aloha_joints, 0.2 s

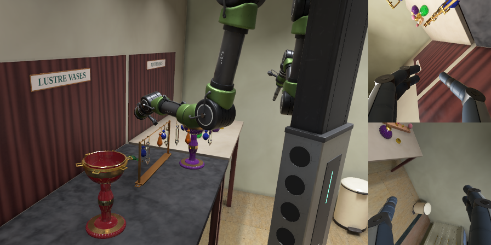R joints 57 -6 132 11 -104 17, 346 -598 1173, 46 -74 -50, 0 -56 83, 126, tips 0 -75 146, 12 74 147, -12 74 147. L joints -2 2 89 14 -35 -79, 662 84 1063, 67 -72 -16, 48 59 -65, 37, tips 0 28 145, 12 -27 146, -12 -27 147. Torso joints 806. Base. Camera -439 933 1395, 68 -68 -27, -69 -72 6
[-0.042, 0.043, 1.552, 0.251, -0.618, -1.376, 0.30, 0.000, 0.028, 0.145, 0.012, -0.027, 0.146, -0.012, -0.027, 0.147, 1.002, -0.100, 2.304, 0.198, -1.819, 0.296, 1.00, 0.000, -0.075, 0.146, 0.012, 0.074, 0.147, -0.012, 0.074, 0.147, 0.806, 0.000, 0.000, 0.000]

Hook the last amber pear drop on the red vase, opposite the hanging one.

[-0.085, 0.103, 1.568, 0.090, -0.788, -1.506, 0.30, 0.000, 0.027, 0.145, 0.012, -0.027, 0.146, -0.012, -0.028, 0.147, 1.002, -0.100, 2.304, 0.198, -1.819, 0.296, 1.00, 0.000, -0.075, 0.146, 0.012, 0.074, 0.147, -0.012, 0.074, 0.147, 0.806, 0.000, 0.000, 0.000]
